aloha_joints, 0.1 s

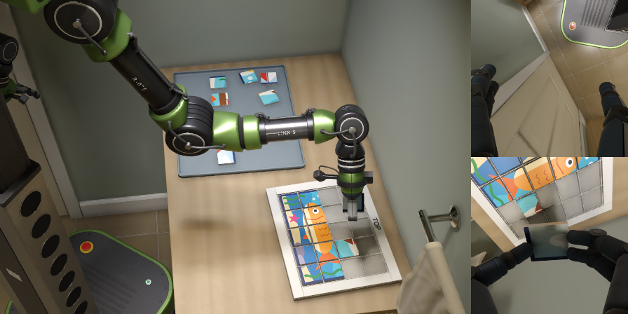R joints 61 20 78 -34 -92 -84, 307 -717 988, 18 -10 -98, 90 41 12, 38, tips 0 -28 129, 12 27 131, -12 27 131. L joints 4 -44 123 0 -108 -1, 157 225 915, 21 1 -98, -98 -5 -21, 126, tips 0 75 145, 12 -74 147, -12 -74 147. Torso joints 801. Base. Camera -559 -908 2253, 53 31 -79, 51 -86 0
[0.062, -0.763, 2.155, -0.006, -1.878, -0.010, 1.00, 0.000, 0.075, 0.145, 0.012, -0.074, 0.147, -0.012, -0.074, 0.147, 1.056, 0.352, 1.364, -0.589, -1.610, -1.473, 0.30, 0.000, -0.028, 0.129, 0.012, 0.027, 0.131, -0.012, 0.027, 0.131, 0.801, 0.000, 0.000, 0.000]

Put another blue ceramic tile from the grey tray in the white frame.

[0.062, -0.762, 2.154, -0.006, -1.878, -0.010, 1.00, 0.000, 0.075, 0.145, 0.012, -0.074, 0.147, -0.012, -0.074, 0.147, 1.131, 0.562, 1.030, -0.654, -1.404, -1.712, 0.18, 0.000, -0.021, 0.126, 0.012, 0.023, 0.130, -0.012, 0.022, 0.129, 0.801, 0.000, 0.000, 0.000]
